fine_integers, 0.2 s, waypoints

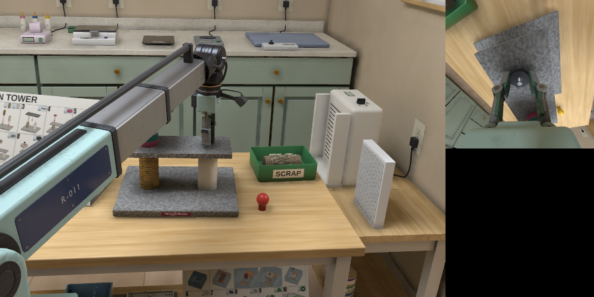R 789 -378 900, 0 0 -100, -94 33 0, 35. Base. Camera -460 -279 1405, 91 -10 -39, -10 -99 3
78946,-37764,90005,18196,-25604,31,3479,0,0,0

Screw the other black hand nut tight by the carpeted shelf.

78934,-37745,90007,11204,-29340,28,95,2,17,0
